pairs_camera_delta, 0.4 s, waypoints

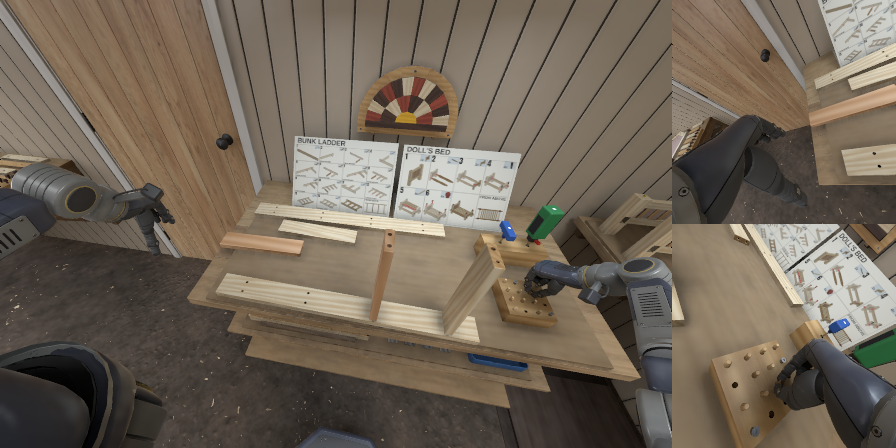R 564 193 701, 0 72 69, -42 -63 65, 0, tips 15 37 124, 16 56 126, 7 44 68, -9 40 60, -21 40 54. L -418 22 587, 0 72 69, 21 68 -71, 92, tips 15 8 124, 21 -97 127, 4 -102 125, -12 -102 122, -28 -101 104. Base. Head 10 44. Camera 1518, 0 -72 -69

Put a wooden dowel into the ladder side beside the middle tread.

R: position x=+0 y=-11 z=-10 grip=+1 thumb thumb_x=+2 thumb_y=+8 thumb_z=-2 index index_x=+1 index_y=-7 index_z=-2 middle middle_x=+0 middle_y=+1 middle_z=-3 ring ring_x=-1 ring_y=+1 ring_z=-2 little little_x=+0 little_y=+1 little_z=-2 | L: position x=+0 y=+0 z=+0 grip=+1 thumb thumb_x=+0 thumb_y=+0 thumb_z=+0 index index_x=+0 index_y=-4 index_z=-2 middle middle_x=+0 middle_y=+0 middle_z=+0 ring ring_x=+0 ring_y=+0 ring_z=-1 little little_x=+0 little_y=+0 little_z=+0 | base forward=+0 left=+0 turn_left=+0.0
